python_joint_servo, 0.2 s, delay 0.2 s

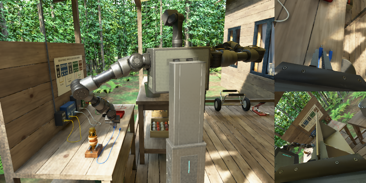R joints 96 83 -80 112 -32 44 -65, 483 -328 1365, 30 91 -29, 76 -42 -50, 3. L joints -16 71 -43 118 0 -33 -116, 325 410 853, 52 -13 -84, -25 -97 0, 11. Torso joints 886. Base. Camera -1148 442 1471, 96 -15 -23, -16 -99 -3
right.servo_j([1.684, 1.453, -1.393, 1.953, -0.564, 0.762, -1.137])
right.gripper.move(0.003)
left.servo_j([-0.278, 1.242, -0.745, 2.059, 0.003, -0.579, -2.026])
left.gripper.move(0.011)
torso.move(0.886)
base.move(0.000, 0.000, 0.000)

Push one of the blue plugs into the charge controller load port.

right.servo_j([1.675, 1.458, -1.395, 1.955, -0.539, 0.764, -1.129])
right.gripper.move(0.000)
left.servo_j([-0.245, 1.345, -0.694, 2.116, -0.071, -0.661, -1.746])
left.gripper.move(0.000)
base.move(0.000, 0.000, 0.001)
